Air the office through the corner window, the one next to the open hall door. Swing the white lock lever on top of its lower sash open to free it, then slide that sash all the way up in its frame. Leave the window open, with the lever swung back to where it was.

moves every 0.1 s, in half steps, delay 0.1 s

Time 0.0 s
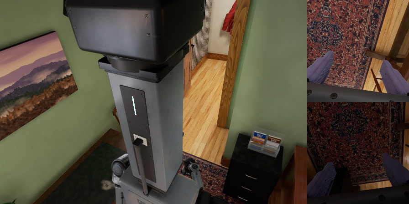C537 R539868469500600500414500551094e548797381 L452877456500600500414500550094e428799373

hold
R511494495502498496500 L503496501
R531482489508496490500 L510490501502502499500
R555468479512496482500 L512480504506502498500
R579456471518494476500 L507470510509502499500
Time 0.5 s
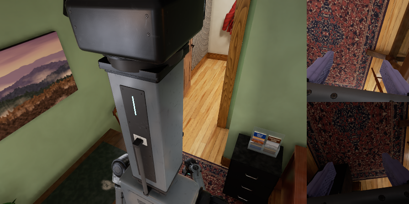C537 R544865467505600504413503549094e550798378 L454876456500600501414500551094e428799373

R588448467520490473500 L494460520511502502500
R591444465520488473500 L485456529514502503500
R589442469520486473500 L477454534514500503500
R588442467519484474500 L474456533515498505500
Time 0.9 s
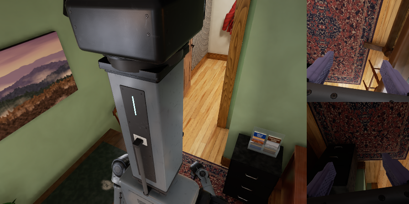C537 R563853460525595520411514543094e567801363 L452867462499599511415494552094e424798372

R589440469520484475500 L472456535515500505500
R586438471518482476500 L468458535515500505500
R586436471517478475500 L470460534515498505500
R584434472515476476500 L467458533515496505500
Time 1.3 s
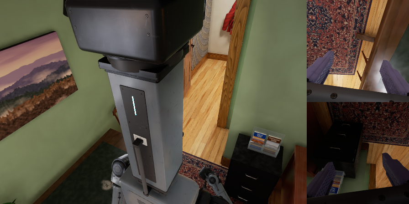C537 R583839452539584538410526534094e589794349 L446857469496597522415485550094e420797373

R583434470515476479500e600414445 L467458533515496505500
R580432472513474480500e593402445 L467458533515498505500
R578428473511472481500e580398439 L465458534513498506500
R574428471511470484500 L467460533513498506500
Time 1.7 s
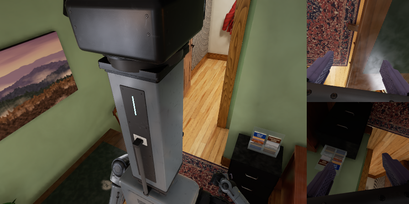C537 R601824446543572555410539519094e612775336 L438847477492594533414477546094e414796374

R571428470510470486500 L465458534515498505500
R569426470507470488500 L464458533515498505500
R565422468505470490500 L467458533515496505500
R562420467505470492500 L465458534513496506500
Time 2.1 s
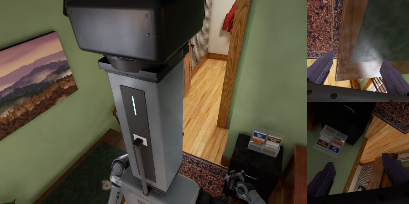C537 R616807438535564568412548501094e623752320 L431838485488590543414469541094e412795375

R558420465505472497500 L464458533513496506500
R554418462503474501500 L466458532515496505500
R548418460500476504500 L466458532515498505500
R548416460503478508500 L464458533515498505500
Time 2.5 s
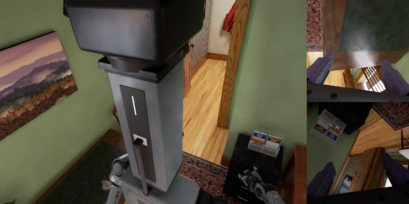C537 R628789430521562576415550484094e624725307 L423829492484584552415462535094e408795378

R546416456502482511500 L466456532515496505500
R541418452501484513500 L465456530515496505500
R538416452501488516500e460436464 L465456530515496505500
R537416450500490519500e461450466 L466456529515496505500
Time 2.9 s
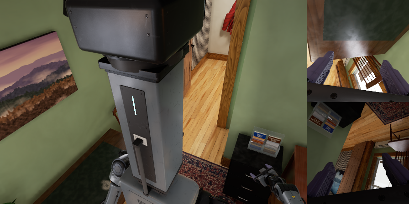C537 R637773421508562578414544474094e616701298 L416820498480578559415456529094e406795380

R535416447501494523500 L465454530515496505500
R534416445502496525500 L466454529515496505500
R534416445502498525500 L468452528517496504500
R531420444501500528500 L467450526516496502500
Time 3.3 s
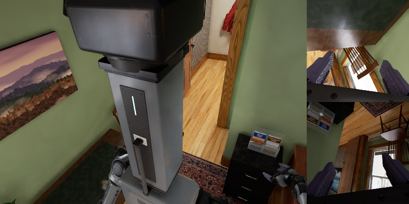C537 R645753409494561579409530470094e607691291 L409810505476570567416451521094e402793383

R531418442501504531500 L472452523514496503500
R531418442502506529500 L479458519514496503500
R524432449502504525500 L480466513511496502500
R518448462501504521500 L488476510507498500500
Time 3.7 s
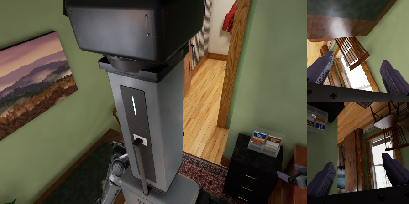C537 R652733394482556581404507473094e602689286 L403799510473561574416447512094e400793385

R512468478501502513500 L494484506504498500500
R505488492
hold
hold
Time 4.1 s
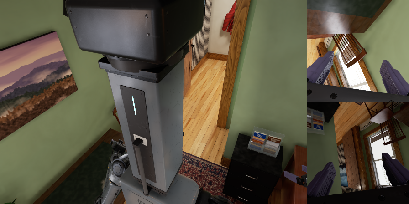C537 R654727390478554581403500474094e601688285 L401796511472559576416447510094e400793386

R500500500
B502500502
B507499507
B513497514
B520496521
